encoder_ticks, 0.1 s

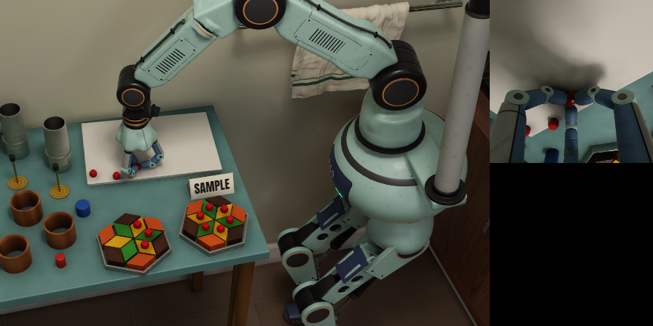R joints 9 44 87 2 40 -125, 536 -90 16, 0 0 -100, -41 91 0, 13, tips 0 -16 132, 12 7 132, -12 7 133. Torso joints 250. Base. Camera 638 1125 1248, -21 -68 -70, -97 22 8
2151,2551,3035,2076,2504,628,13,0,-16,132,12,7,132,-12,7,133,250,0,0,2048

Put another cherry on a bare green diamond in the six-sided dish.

2152,2537,3037,2075,2516,635,0,0,-13,131,11,6,131,-9,5,131,250,0,0,2048
